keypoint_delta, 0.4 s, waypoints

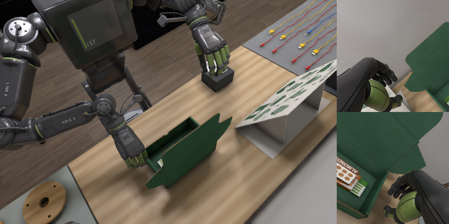R -171 671 302, -1 100 -5, 61 -3 -79, 24, tips 15 26 124, 21 65 125, 4 66 125, -13 66 122, -27 68 109. L 81 471 491, 12 96 -27, -42 29 86, 31, tips 15 -24 124, 21 -69 126, 4 -70 126, -12 -70 122, -27 -72 109. Base. Camera 807, -8 81 58, 99 10 0

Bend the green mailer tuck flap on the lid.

R434473384573489538568486545t500502500i500501500m500499500r500500500l500500500 L457492383509497495515498509t500499500i500500500m500500500r500500500l500500500 B500500500
